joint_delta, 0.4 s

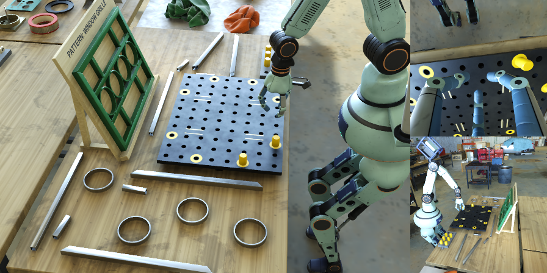R joints -17 10 134 -4 28 -32, 311 101 106, 1 1 -100, 61 79 2, 37, tips 0 -27 146, 23 13 146, -23 13 146. Torso joints 271. Base. Camera 378 1374 1098, 10 -74 -67, -99 -13 -1

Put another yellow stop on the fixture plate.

R700493508553497256500i500501500m500500499 B500500500
